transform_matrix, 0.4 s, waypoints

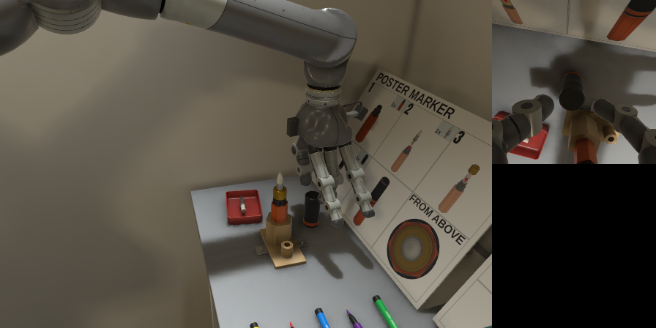R 795 75 97, 0 0 -100, 4 -100 0, 43, tips 0 -34 175, 30 125 157, 0 32 178, -30 122 159. Camera 453 -491 519, 29 82 -50, 94 -34 -2
matrix: 0.999 0.040 -0.003 0.795 0.040 -0.999 0.001 0.075 -0.003 -0.001 -1.000 0.097; gripper: 0.043; thumb: 0.000 -0.034 0.175; index: 0.030 0.125 0.157; middle: 0.000 0.032 0.178; ring: -0.030 0.122 0.159

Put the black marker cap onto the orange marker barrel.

matrix: 0.999 0.040 -0.004 0.795 0.040 -0.999 0.000 0.076 -0.004 0.000 -1.000 0.057; ring: -0.030 0.125 0.156
